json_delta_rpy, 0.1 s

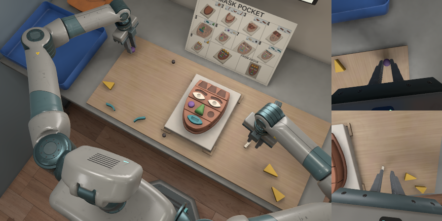R 507 -246 84, 0 0 -100, -25 -97 0, 25. L 665 440 54, 1 0 -100, 100 0 1, 26. Base. Camera 66 -211 1264, 30 26 -92, 51 -86 -8

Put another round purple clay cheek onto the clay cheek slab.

{"left": {"position": {"x": -6.8, "y": -24.7, "z": 7.3}, "grip": 0.15}}
